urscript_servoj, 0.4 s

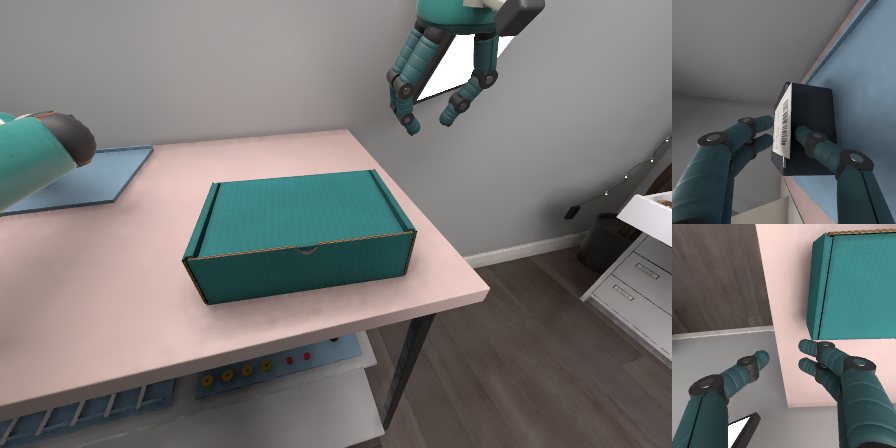R joints 74 43 -50 97 66 -97 -39, 525 -115 959, 24 3 -97, -20 98 -2, 32, tips 0 -25 145, 12 24 147, -12 24 147. L joints 46 22 7 48 -64 -62 94, 621 589 885, 36 92 -16, 5 -18 -98, 23, tips 0 20 145, 12 -19 147, -12 -19 147. Torso joints 481. Base. Head 0 38. Camera 194 0 1048, 79 0 -62, 0 -100 0
servoj([1.2992, 0.7454, -0.8805, 1.6963, 1.1480, -1.6844, -0.6864]) # right
rq_move(191) # right
set_thumb([0.000, -0.025, 0.145]) # right
set_index([0.012, 0.024, 0.147]) # right
set_middle([-0.012, 0.024, 0.147]) # right
servoj([0.8059, 0.3860, 0.1175, 0.8340, -1.1226, -1.0845, 1.6392]) # left
rq_move(209) # left
set_thumb([0.000, 0.020, 0.145]) # left
set_index([0.012, -0.019, 0.147]) # left
set_middle([-0.012, -0.019, 0.147]) # left
set_torso([0.481])
set_base([0.000, 0.000, 0.0000])
set_head([0.0006, 0.6639])

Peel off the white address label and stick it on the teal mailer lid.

rq_move(236) # left
set_thumb([0.000, 0.014, 0.145]) # left
set_index([0.012, -0.012, 0.147]) # left
set_middle([-0.012, -0.010, 0.147]) # left
set_base([0.000, 0.000, 0.0001])
